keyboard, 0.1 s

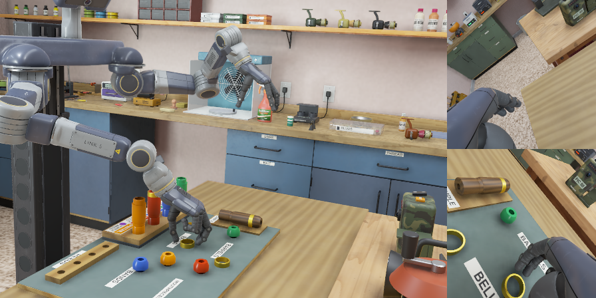R -62 477 1120, 0 100 0, 100 0 2, 41, tips 15 19 124, 24 75 125, 6 74 126, -10 40 66, -22 39 60. L 116 195 1552, -1 100 0, -95 -1 32, 96, tips 15 12 123, 21 -106 124, 4 -106 125, -13 -107 122, -28 -104 102. Base. Camera 511, 1 22 98, 100 -6 0

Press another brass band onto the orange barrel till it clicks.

R> f1 x8 thumb 0 1 0 index 0 -2 0 middle 0 -3 0
